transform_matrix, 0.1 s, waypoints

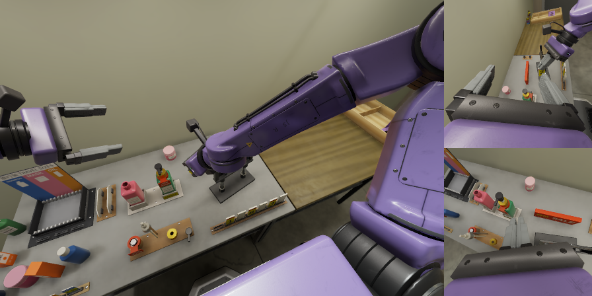R 452 -55 1112, 57 33 -75, 51 -86 0, 4. L 485 106 1280, 33 -84 -43, -90 -14 -41, 94. Base. Camera 122 -29 1556, 60 -24 -76, -37 -93 0
right matrix: 0.651 0.505 0.567 0.452 0.381 -0.863 0.332 -0.055 0.657 0.000 -0.754 1.112; gripper: 0.004
left matrix: -0.283 -0.901 0.329 0.485 -0.527 -0.141 -0.838 0.106 0.801 -0.411 -0.435 1.280; gripper: 0.094
base: 0.000 0.000 0.000

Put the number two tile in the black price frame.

right matrix: 0.584 0.633 0.509 0.457 0.477 -0.774 0.416 -0.059 0.657 -0.001 -0.754 1.119; gripper: 0.000
left matrix: -0.284 -0.901 0.329 0.485 -0.528 -0.140 -0.838 0.107 0.801 -0.411 -0.435 1.280
base: -0.001 0.000 0.000
